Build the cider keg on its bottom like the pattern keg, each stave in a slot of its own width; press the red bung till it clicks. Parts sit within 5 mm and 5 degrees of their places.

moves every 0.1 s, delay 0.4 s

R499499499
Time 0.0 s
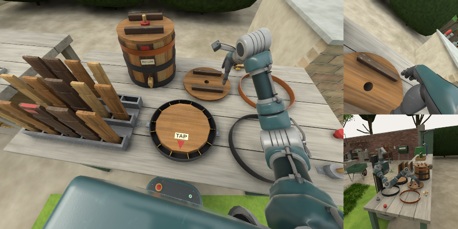C558 R562599371499600500523500597096t515488623i521606624m504606625r487607622l472604602e586595283 E514558

hold
R499496499e500496500
R499492500e500492500
R499488500e500489500
R499486499e500486500
R499482499e500482500
R499478499e500479500
R498476499e500478501
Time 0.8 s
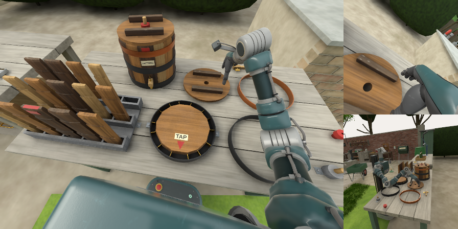C558 R562599371499600500523500597096t515488623i521606624m504606625r487607622l472604602e586595283 E514558

R498473499e499477502
R499474499e499477502
R499477500e500478500
R499478499e500478500
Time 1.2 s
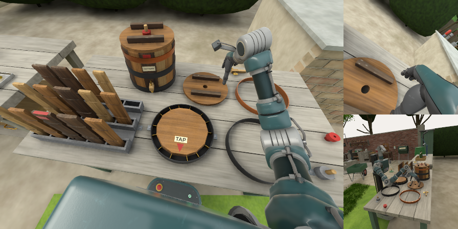C558 R563599371499600500523500597096t515488623i521606624m504606625r487607622l472604602e586596283 E514558

R499478499e500478500
R499477499e500478500
R499478499e500478500
R499477499e500477500
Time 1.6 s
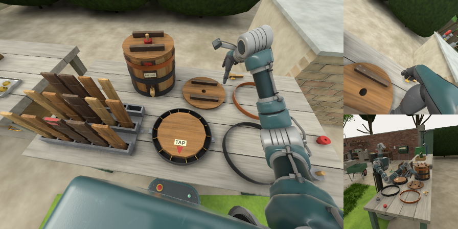C558 R562598371499600500522500597096t515488623i521606624m504606625r487607622l472604602e585595283 E514558

R499476499e500477500
R499478500e500478500
R499477500e500478501
R498480499e500479500
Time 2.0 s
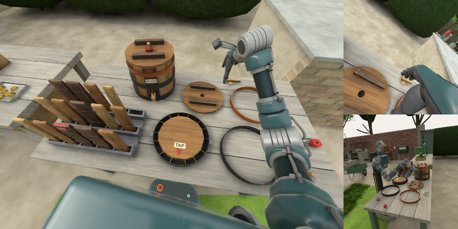C558 R562598371499600500522500597096t515488623i521606624m504606625r487607622l472604602e585595283 E514558

R498478499e500479500
R499479499e500479500
R499478499e500479500
R499479499e500479500
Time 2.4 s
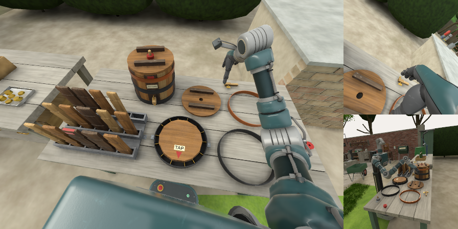C558 R562598371499600500523500597096t515488623i521606624m504606625r487607622l472604602e585594283 E514558

R499479499e500479500
R499477499e500478500
R498478499e500478500
R498477499e500478501
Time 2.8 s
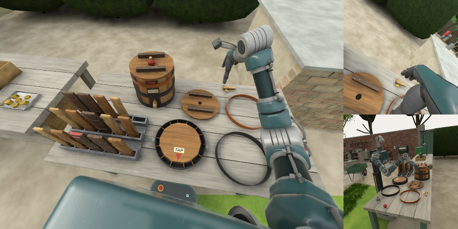C558 R562598371499600500522500597096t515488623i521606624m504606625r487607622l472604602e585594283 E514558

R499480499e500480500
R499478499e500479500
R499478499e500478500
R498477499e500477501
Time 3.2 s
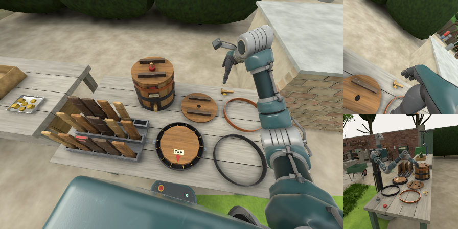C558 R562598371499600500522500597096t515488623i521606624m504606625r487607622l472604602e585595283 E514558

R498479499e500479500
R499479499e500479500
R499478499e500479500
R499478499e500479500
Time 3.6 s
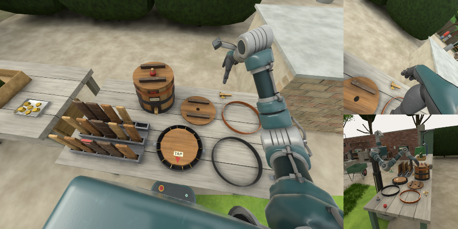C558 R562597371499600500522500597096t515488623i521606624m504606625r487607622l472604602e585594283 E514558

R498478499e499479501
R498479499e499479500
R498478499e500478500
R499478499e500478500
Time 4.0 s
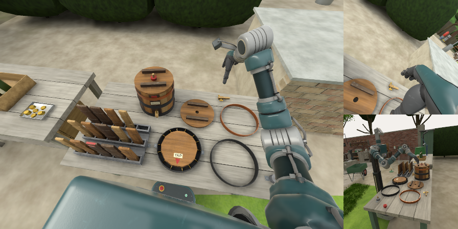C558 R562598371499600500523500597096t515488623i521606624m504606625r487607622l472604602e585594283 E514558

R499478499e500478500
R499480499e500479499
R498483499e500480498
R498486499e500484499
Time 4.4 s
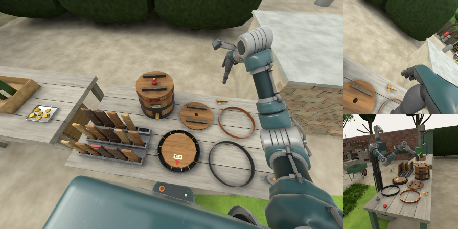C558 R562598370499600500522500597096t515488623i521606624m504606625r487607622l472604602e585594283 E514558

R499490499e500489500
R499493499e500494500
hold
hold
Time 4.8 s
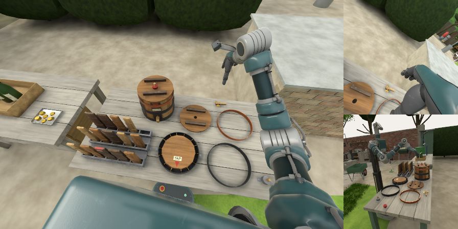C558 R562599370499600500522500597096t515488623i521606624m504606625r487607622l472604602e585596282 E514558

hold
hold
hold
Rr500498500
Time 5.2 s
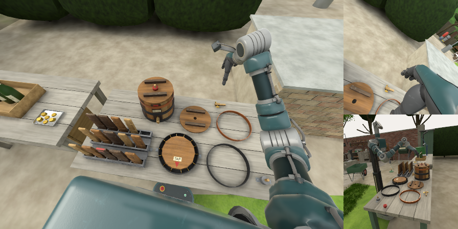C558 R562600370499600500523500597096t515488623i521606624m504606625r487607622l472604602e585595282 E514558

Ri501500500m501500500r500475500l501490505
Ri502500500m502500500r501445484l504460505
Rr502440459l507438484
Ri502500500r503461446l506448457
Rr502487461l503475456
Rl500497475
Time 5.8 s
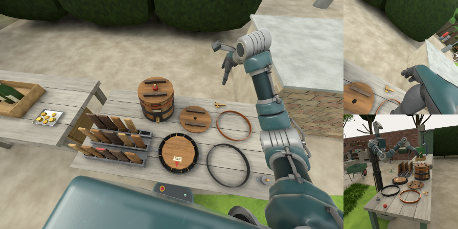C558 R562599370499600500522500597096t515488623i522605624m504606625r487591622l472599605e585595282 E514558

Rr500500496l500500493
Rl501500498
Rr500500499l501500498 B499504500
B498512501
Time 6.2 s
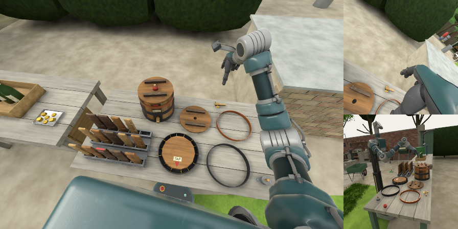C558 R562599370499600500523500597096t515488623i524605624m506606625r490540568l479538566e585595282 E514558

Rl500500498 B497521502
Rl500500498 B496529503
R495499500 B495536504
B494543504
B493548504
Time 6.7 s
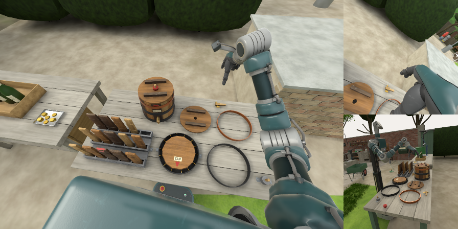C558 R562600370499600500523500597096t515488623i524605624m506606625r490540566l479539562e583595282 E514558

B492554505
B491559506
B490563506
B490566506
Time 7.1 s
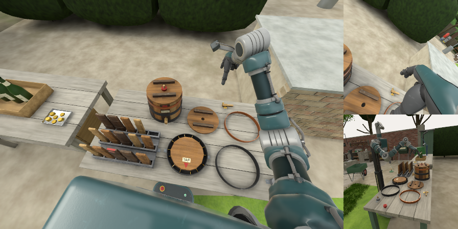C558 R561599371499600500522500597096t515488623i524605624m506606625r490540566l479539560e584595283 E514558

B490569506
B490571506
B490571506
B490570507
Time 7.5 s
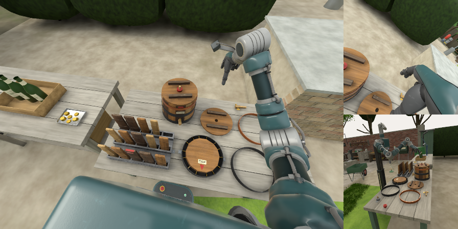C558 R562599371499600500522500597096t515488623i524605624m506606625r490540566l479539560e581595283 E514558

B490568507
B490566507
B490563506
B491559505
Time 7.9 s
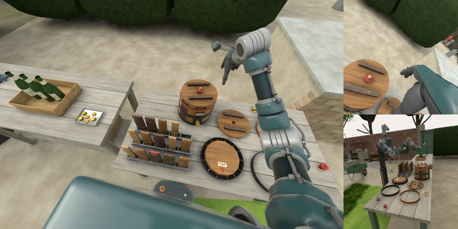C558 R562599371499600500522500597096t515488623i524605624m506606625r490540566l479539560e585595282 E514558

B492554505
B493549504
B494543504
B495536503
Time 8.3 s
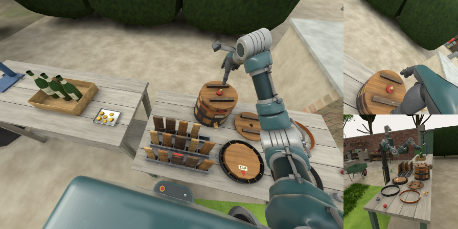C558 R562599370499600500523500597096t515488623i524605624m506606625r490540566l479539560e582595282 E514558

B496528503
B497520502
B498512501
hold
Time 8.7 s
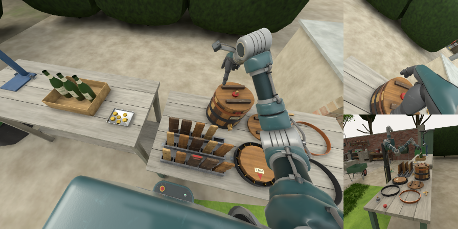C558 R563599370500600500523500597096t515488623i524605624m506606625r490540566l479539560e586595282 E514558

hold
B500500500
E490500
E465500
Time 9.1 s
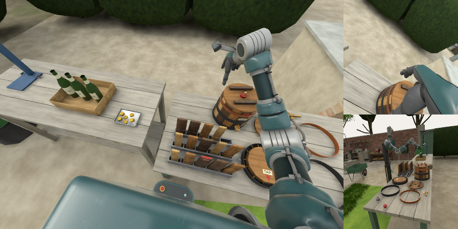C558 R563599370500600500523500597096t515488623i524605624m506606625r490540566l479539560e586595282 E514558

E431500
E398500
E377501
E373501
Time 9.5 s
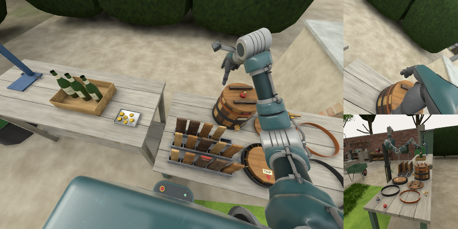C558 R562600371499600500522500597096t515488623i524605624m506606625r490540566l479539560e585595282 E514558

E386501
E417500
hold
hold
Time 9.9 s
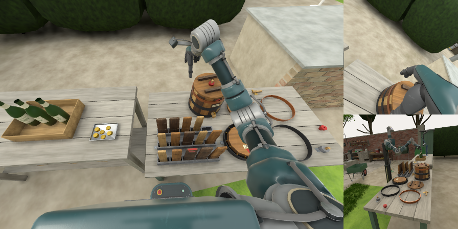C558 R521599383500600500494500600096t515488623i524605624m506606625r490540566l479539560e568595304 E497558

hold
hold
hold
hold
